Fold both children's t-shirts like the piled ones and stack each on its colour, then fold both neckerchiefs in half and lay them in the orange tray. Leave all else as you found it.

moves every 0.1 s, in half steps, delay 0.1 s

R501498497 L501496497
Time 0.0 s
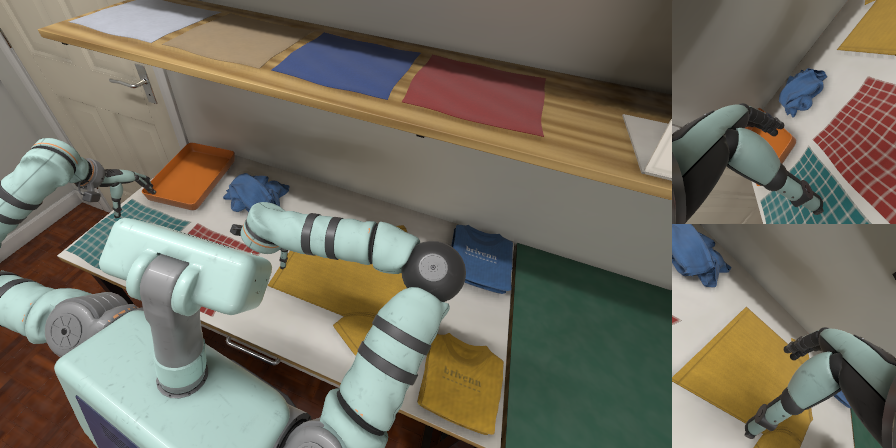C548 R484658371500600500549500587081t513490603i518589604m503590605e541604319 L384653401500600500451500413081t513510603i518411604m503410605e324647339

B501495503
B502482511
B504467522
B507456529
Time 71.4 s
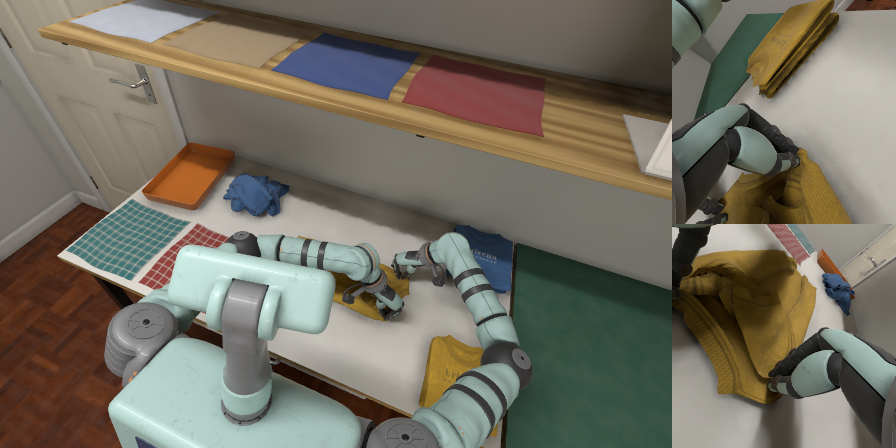C548 R557708389499600500411499546000t512533605i518542605m504543605e590667309 L543708357500600501406499535000t512467605i518458605m503459605e451669378

R500504500 Lt507469479i497523485
hold
hold
hold
hold
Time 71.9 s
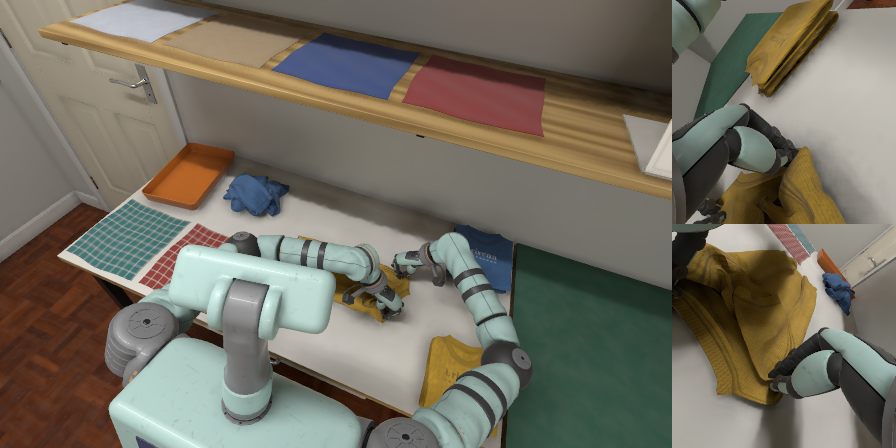C548 R557708389499600500411499546000t511533605i518540605m503543604e590667309 L543709357500600501406499535000t511459602i517463604m503462604e451670378

Ri497476485
hold
hold
hold
hold
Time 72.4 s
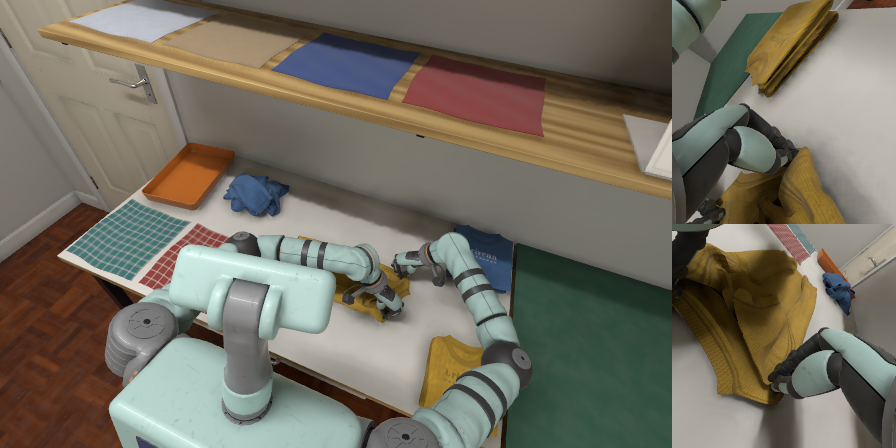C548 R557708389499600500411500546000t510534605i517536603m503544604e590667309 L543709357500600501406499535000t511459602i517463604m503462604e451670378

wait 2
R497494499 L496488501
R494486502 L494480502
R491480501 L494478502
R492476498 L491476501i496522485
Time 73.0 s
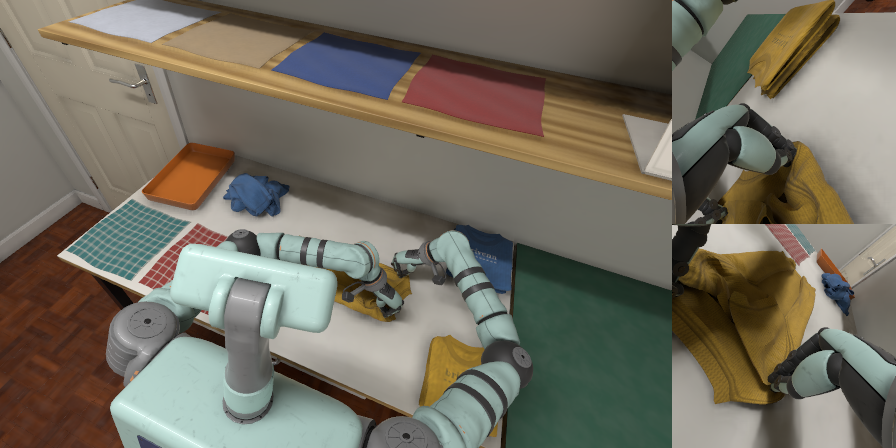C548 R557707389499600500411500546000t510534605i517536603m503544604e590666309 L543706357500600501406499535000t511459602i517463603m503462604e450668378

R490476499 L491476501
R489476502 L489478502
R489478502 L488480503
R489480502 L489480502t507470479
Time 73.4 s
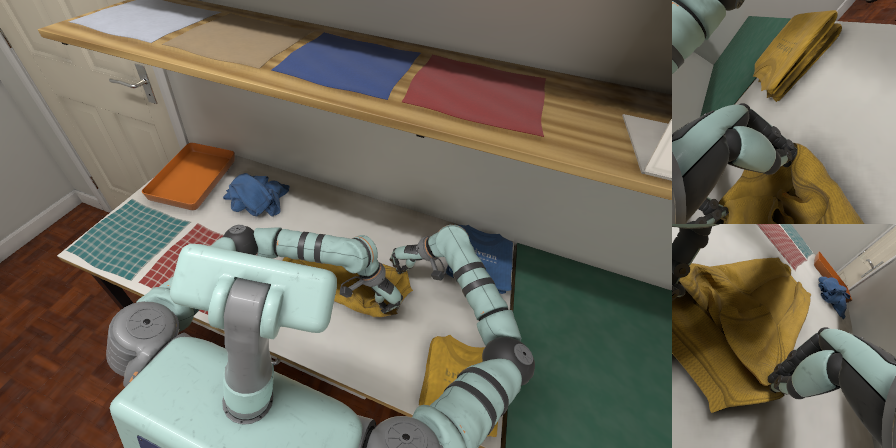C548 R555702389500600500411500546000t510534605i517536603m503544604e590664310 L541702358500600501406499535000t511459602i518464603m503462604e449666379

R489480502 L491480504
R489480502 L491482504
L493488500
R496494501
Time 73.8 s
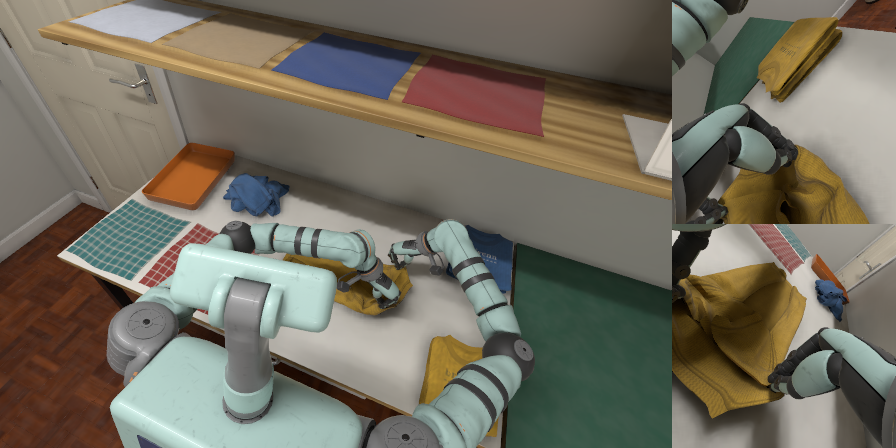C548 R553698390500600500411500546000t510534605i517536603m503544604e590662311 L540698359500600501406499535000t511459602i518464603m503462604e447663381

R497496499 L497496499
hold
hold
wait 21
R494490499 L494490499499500498500
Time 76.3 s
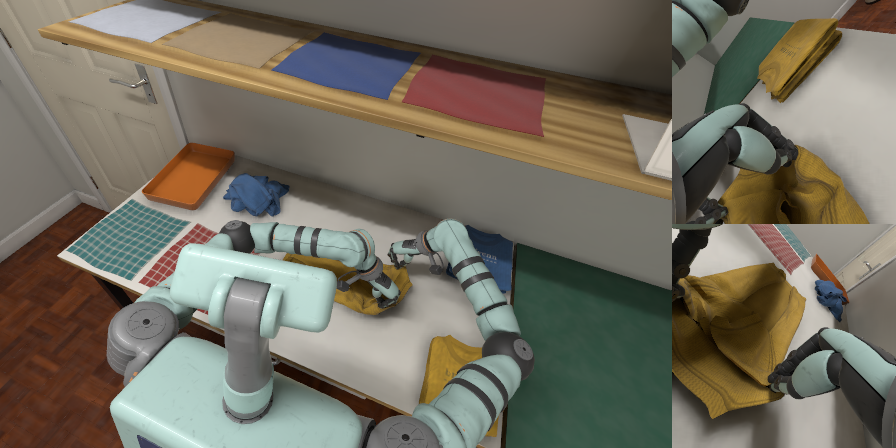C548 R553698390499600500411500546000t510534605i517536603m503544604e590662311 L539698359499600501406499535000t511459602i518464603m503462604e447663381

R478458507504502495500 L478458507497500492500
R460428516507504488500 L460428516495500489500
R453434516506504491500 L454434518496500491500
R458456513504502495500 L458458516498500494500
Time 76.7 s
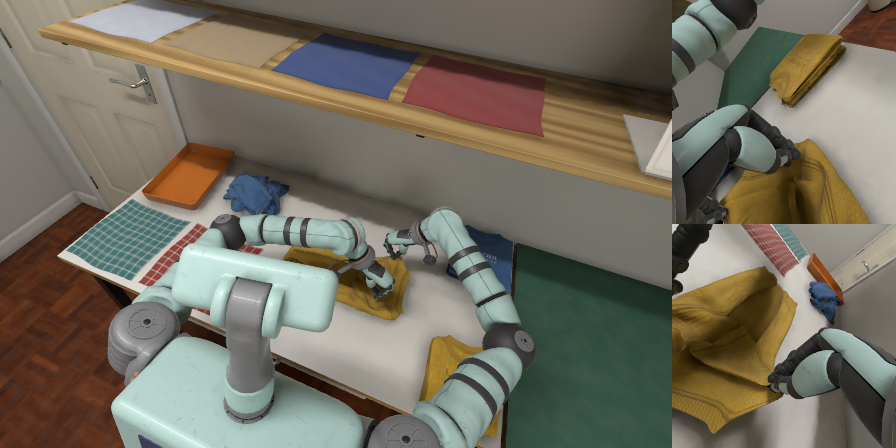C548 R548688393505600503412503548000t510534605i517536603m503544604e589657314 L534688361505600498406506535000t511459602i518464603m503462604e442660383

R464470514 L462472515498500497500
R463474517502500499500 L463474517t502490495i499506497m500502498
R459476517502500499500 L462476518499500498500t502493497i500503499m500501500
R456476517502502496500e474480526 L457478518498502497500t501496498i500501500m499500500
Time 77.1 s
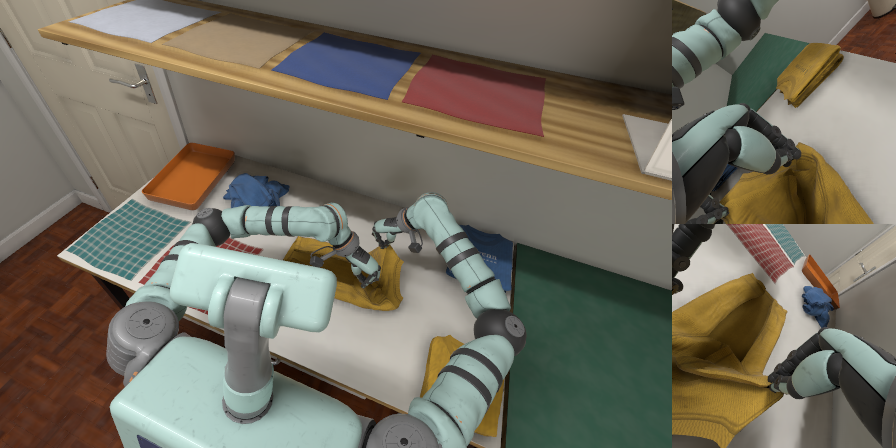C548 R540682397506600504412503548000t510534605i517536603m503544604e585653319 L526682365508600497407509535000t512459602i520463604m503461604e432658385

R455478515 L454482518498502497500t500498499i499500500m500500501
R455482515503500498500 L454482518498500497500t499503500i499498500m500499500
R456486517503500498500 L455486520t499504501i500498501m500498501
R454488518 L455490520499500498500t499503500
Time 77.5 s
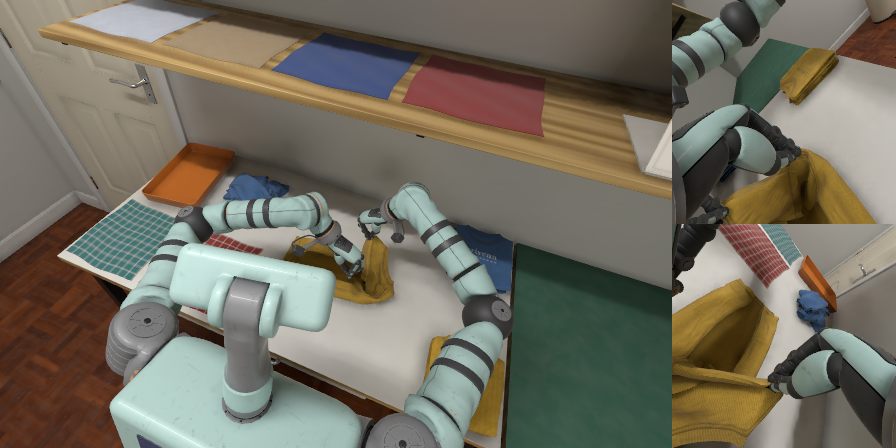C548 R530678401508599506413505549000t510534605i517536603m503544604e579649324 L516678370511599496407512535000t511461602i520461605m503461604e422657386

R454492518502502496500 L457492518t499502500
R454494518 L454494518498500497500
R454498518503500498500 L454498518
R456500517503500498500 L457502518501500497500
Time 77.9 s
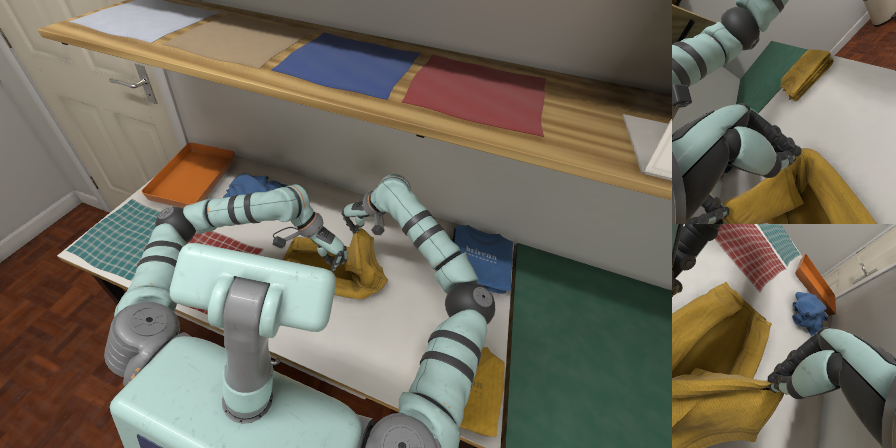C548 R520678406511599506413506550000t510534605i517536603m503544604e572647330 L506677375513599495407514535000t511461601i520460605m503460605e411658385

R458504516 L459504517501500497500
R458506516503502498500 L459506517498500497500i501499500
R461508514 L460508516
R464510511502500496500 L464510514499500498500t498502500
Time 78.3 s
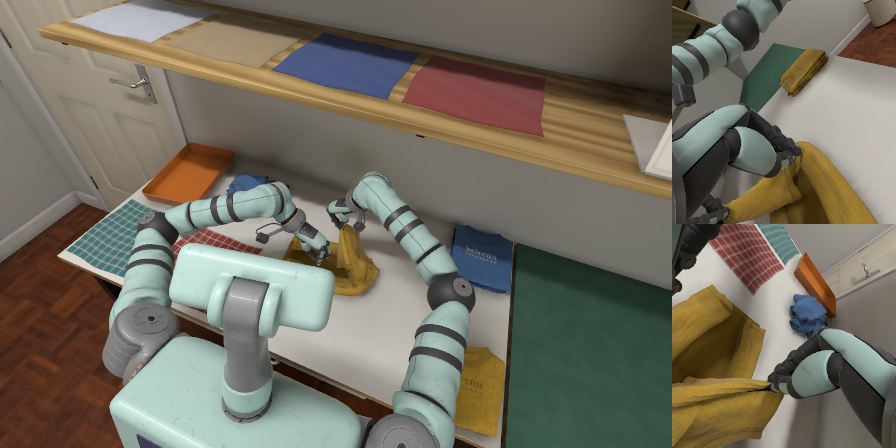C548 R509680410512599508414507551000t510534605i517536603m503544604e562647335 L496679380516598494408517535000t511461601i520461604m503460605e399660382

R478506507 L479506509
hold
Lt498502500i501497501
hold
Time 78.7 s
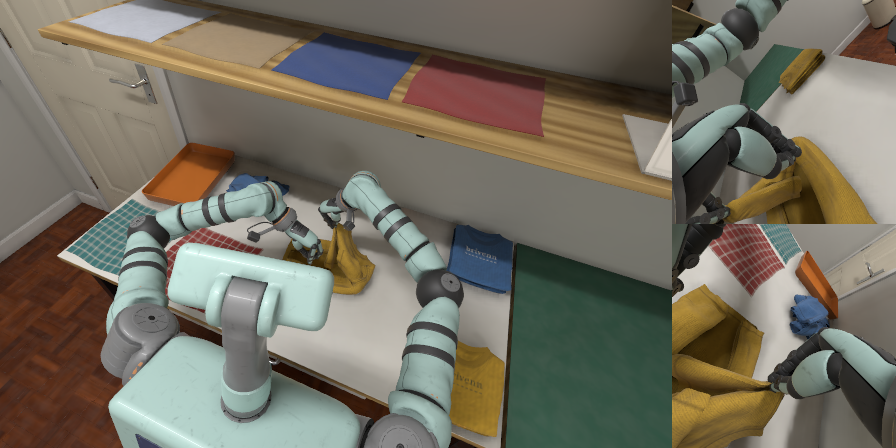C548 R506681412514599508414508550000t510534605i517536603m503544604e559647337 L493680381517598494408518535000t511462601i520461604m503460605e396661381

hold
hold
hold
R501496494 L502498496
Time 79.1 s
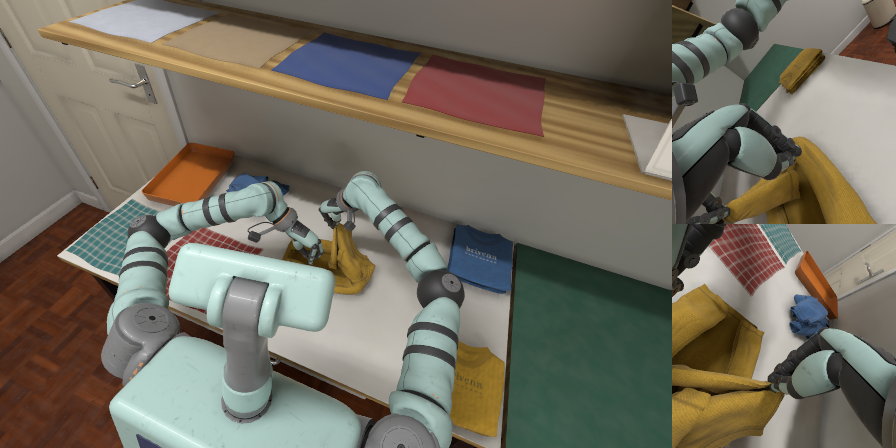C548 R506681412514599508414508550000t510534605i517536603m503544604e559647337 L493680381517598494408518535000t511462601i520461605m503460605e396661381

hold
L502496496i501497501m499498501
hold
hold
hold
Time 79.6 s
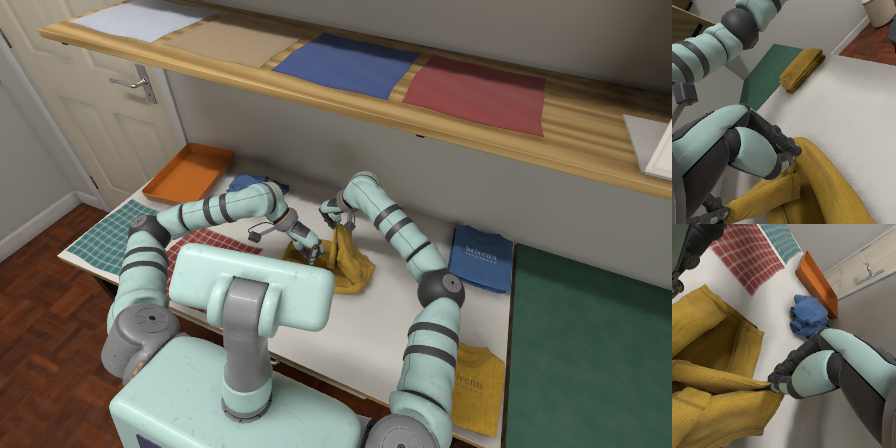C548 R506681412514599508414508550000t510534605i517536603m503544604e559647337 L493680381517598494408518535000t511462601i521459605m502460605e396661381

R521496489498500504500 L512494490502500503500t498502500i501499500
R542496480495498508500 L521490481504500509500t498508501i502495501m499493501
R550498477495496510500 L526490478505500511500t497519502i502484503m500481503
R548496478495496510500 L526490478505500511500t498525501i500474502m500478501
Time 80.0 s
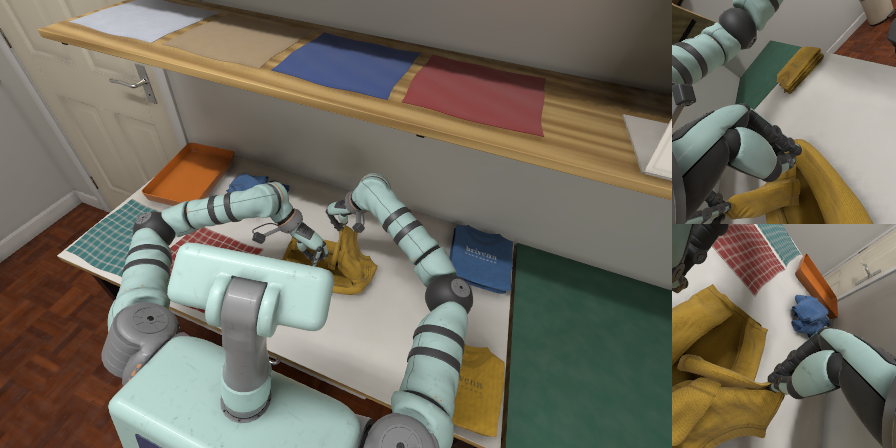C548 R512681409510599506413505549000t510534605i517536603m503544604e563648335 L496680379512599496407513535000t510466601i521459605m501455606e400659382

R545496478494498509500 L524488477505500511500t500519501m500482500
R545496478494498509500 L522488479505500511500t501510500i499485499m501490498
R547498477494496509500 L523490480505500511500t502504501i498495499m501496499
R545498478494496509500 L525490479504500509500t502501501i498499499
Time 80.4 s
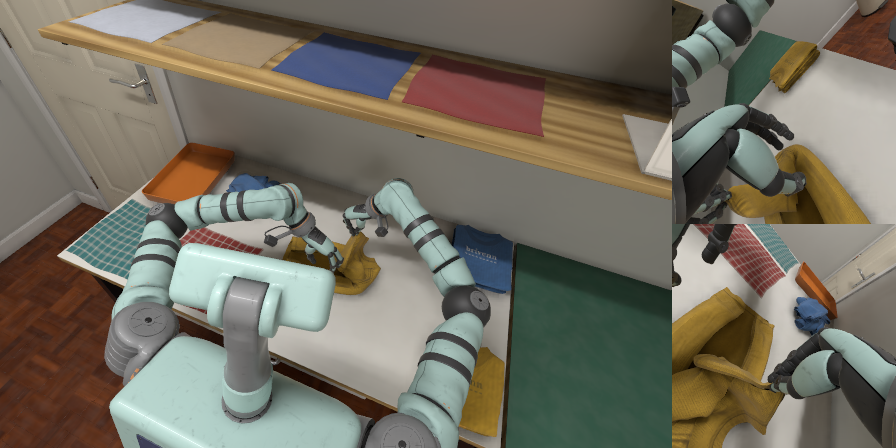C548 R522681405502600502412501547000t510534605i517536603m503544604e571651330 L501678375503600499406504535041t509487603i521434607m502434606e407654385

R543508479 L524492477502500506500m501500500
R542516480e526508481 L522496479i499500499
R539520479 L523496480t501499500
R539520479 L522498479
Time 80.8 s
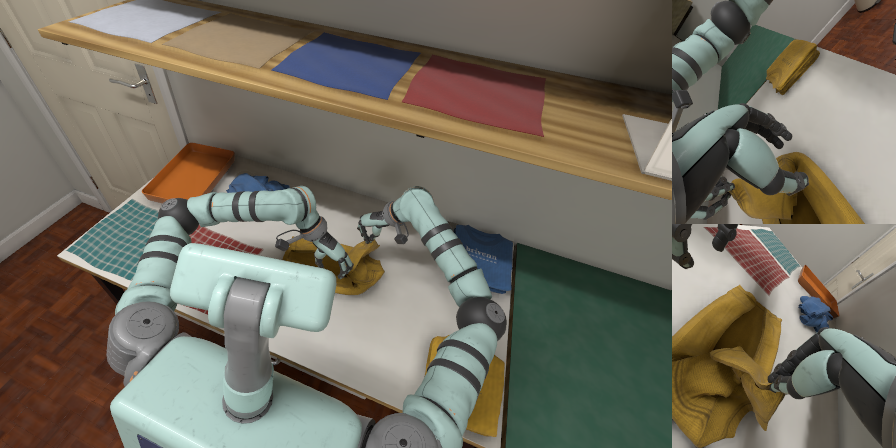C548 R532684400499600500411499546000t510534605i517536603m503544604e578653325 L506677370499600500406499535041t511488604i519434606m503434606e415651386

R539520479 L522498479i499500500
R539520479 L522496479t501499501
R541520478 L520496480
R539522479 L520498480
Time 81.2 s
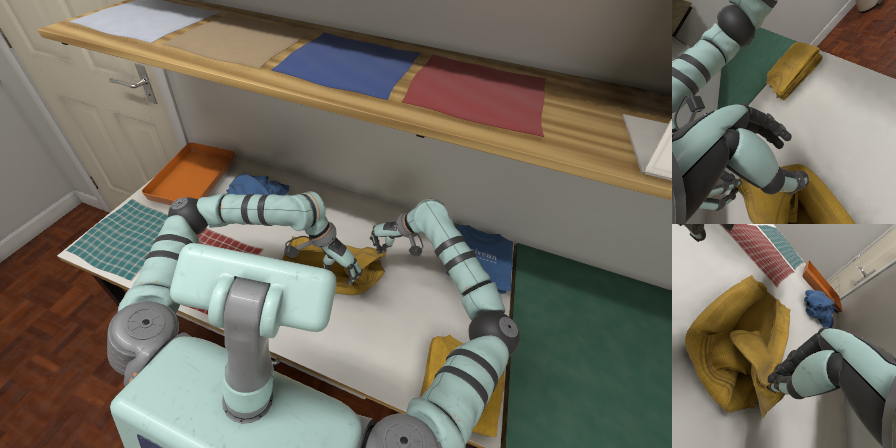C548 R541689396499600500411499546000t510534605i517536603m503544604e584656320 L511677366499600500406499535041t512487604i518434606m503434606e420651387

R532520484 L520500482t501500500
R526518485 L518502484
R525520486 L516502485
R523520487 L516502485
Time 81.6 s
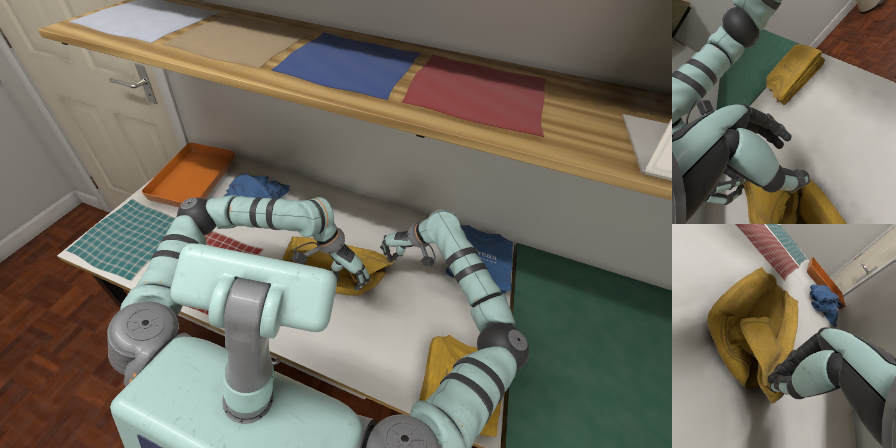C548 R548694393499600500411499546000t510534605i517536603m503544604e588659315 L516678362499600500406499535040t513487604i518434606m503434606e425650387

R523518487 L516502485
R525518486 L516502485
R525520486 L516504485
R523518487 L516504485
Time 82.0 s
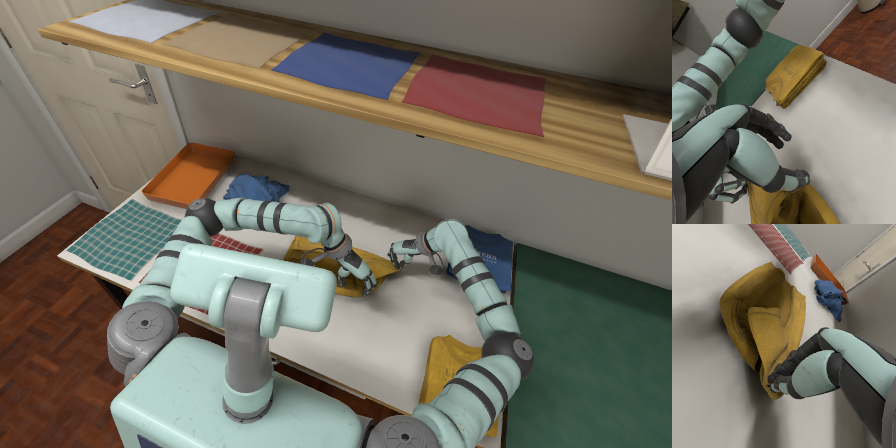C548 R554699390499600500411499546000t510534605i517536603m503544604e590662311 L520679359499600500406499535040t513487604i518434606m503434606e430651386

R515514490 L514502488
R510510493 L509500492
R507510496 L506500491
R506510494 L505502490
